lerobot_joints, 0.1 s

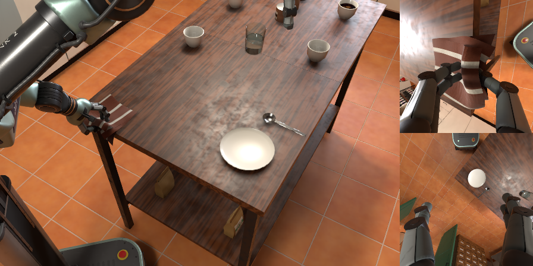R joints 110 -20 6 8 -115 -68, 621 -15 591, 0 0 -100, 0 100 0, 126, tips 0 -75 146, 12 74 147, -12 74 147. L joints -56 -1 120 -27 -38 56, 199 298 20, 46 27 -85, -64 -56 -53, 21, tips 0 22 146, 12 -17 147, -12 -15 147. Torso joints 941. Camera 357 -608 951, 13 64 -76, 98 -21 -1
{"right_j1.pos": 110.2, "right_j2.pos": -20.4, "right_j3.pos": 5.8, "right_j4.pos": 7.6, "right_j5.pos": -114.8, "right_j6.pos": -67.6, "right_grip.pos": 100, "right_thumb_x.pos": 0.0, "right_thumb_y.pos": -74.9, "right_thumb_z.pos": 145.6, "right_index_x.pos": 11.5, "right_index_y.pos": 73.6, "right_index_z.pos": 146.7, "right_middle_x.pos": -11.5, "right_middle_y.pos": 73.6, "right_middle_z.pos": 146.7, "left_j1.pos": -56.0, "left_j2.pos": -1.2, "left_j3.pos": 119.6, "left_j4.pos": -26.5, "left_j5.pos": -37.9, "left_j6.pos": 55.9, "left_grip.pos": 17, "left_thumb_x.pos": 0.0, "left_thumb_y.pos": 22.4, "left_thumb_z.pos": 145.6, "left_index_x.pos": 11.5, "left_index_y.pos": -16.8, "left_index_z.pos": 146.7, "left_middle_x.pos": -11.5, "left_middle_y.pos": -14.7, "left_middle_z.pos": 146.5, "t1.pos": 940.6}

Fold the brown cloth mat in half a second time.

{"right_j1.pos": 110.3, "right_j2.pos": -20.4, "right_j3.pos": 5.8, "right_j4.pos": 7.6, "right_j5.pos": -114.7, "right_j6.pos": -67.6, "right_grip.pos": 100, "right_thumb_x.pos": 0.0, "right_thumb_y.pos": -74.9, "right_thumb_z.pos": 145.6, "right_index_x.pos": 11.5, "right_index_y.pos": 73.6, "right_index_z.pos": 146.8, "right_middle_x.pos": -11.5, "right_middle_y.pos": 73.6, "right_middle_z.pos": 146.8, "left_j1.pos": -56.2, "left_j2.pos": -1.7, "left_j3.pos": 119.2, "left_j4.pos": -27.0, "left_j5.pos": -37.2, "left_j6.pos": 56.0, "left_grip.pos": 10, "left_thumb_x.pos": 0.0, "left_thumb_y.pos": 17.4, "left_thumb_z.pos": 145.6, "left_index_x.pos": 11.5, "left_index_y.pos": -11.8, "left_index_z.pos": 146.7, "left_middle_x.pos": -11.5, "left_middle_y.pos": -9.7, "left_middle_z.pos": 146.5, "t1.pos": 940.6}
